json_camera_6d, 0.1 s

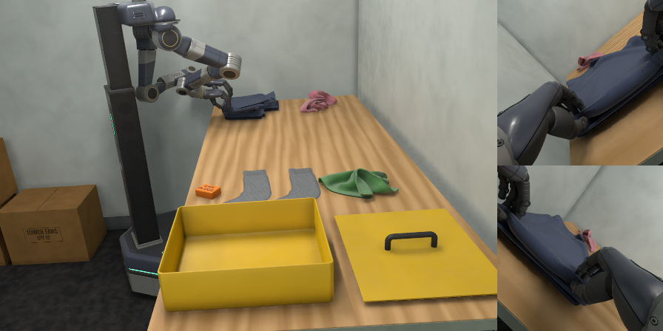R -119 -288 2292, 49 76 43, 83 -56 4, 6, tips 20 40 123, 21 61 126, 4 60 125, -12 58 121, -28 60 109. L -116 -365 2475, 50 83 26, -85 41 33, 7, tips 15 -39 123, 21 -62 126, 4 -60 125, -12 -58 121, -28 -59 109. Base. Camera 639, -8 -92 -38
{"right": {"position": [-0.119, -0.288, 2.292], "rotation": [-0.271, -0.341, 0.900, 0.830, -0.556, 0.039], "gripper": 0.006, "thumb": [0.020, 0.040, 0.123], "index": [0.021, 0.061, 0.126], "middle": [0.004, 0.060, 0.125], "ring": [-0.012, 0.058, 0.121], "little": [-0.028, 0.060, 0.109]}, "left": {"position": [-0.116, -0.365, 2.475], "rotation": [-0.172, 0.384, -0.907, -0.849, 0.409, 0.334], "gripper": 0.007, "thumb": [0.015, -0.039, 0.123], "index": [0.021, -0.062, 0.126], "middle": [0.004, -0.060, 0.125], "ring": [-0.012, -0.058, 0.121], "little": [-0.028, -0.059, 0.109]}, "base": [0.000, 0.000, 0.000]}

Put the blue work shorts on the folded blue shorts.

{"right": {"position": [-0.119, -0.290, 2.291], "rotation": [-0.271, -0.344, 0.899, 0.835, -0.548, 0.042], "gripper": 0.019, "thumb": [0.014, 0.028, 0.124], "index": [0.021, 0.064, 0.125], "middle": [0.004, 0.064, 0.125], "ring": [-0.012, 0.064, 0.121], "little": [-0.028, 0.066, 0.109]}, "left": {"position": [-0.117, -0.365, 2.475], "rotation": [-0.178, 0.382, -0.907, -0.853, 0.400, 0.335], "gripper": 0.019, "thumb": [0.015, -0.028, 0.125], "index": [0.021, -0.064, 0.125], "middle": [0.004, -0.064, 0.125], "ring": [-0.012, -0.064, 0.121], "little": [-0.028, -0.066, 0.109]}, "base": [0.000, 0.000, 0.000]}
